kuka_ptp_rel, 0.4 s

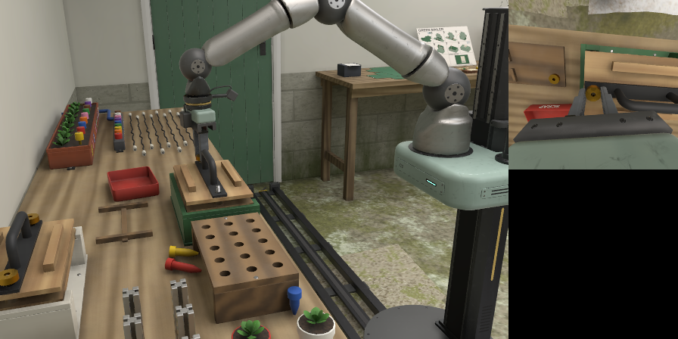R joints 14 49 14 69 -12 63 -9, 681 -73 122, 0 0 -100, -17 99 0, 27. Torso joints 502. Camera 849 1090 486, -24 -91 -33, -96 26 -3

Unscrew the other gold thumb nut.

PTP_REL {A1 5.58, A2 1.45, A3 10.38, A4 0.15, A5 -8.88, A6 1.19, A7 -46.49}
GRIP(22.2)
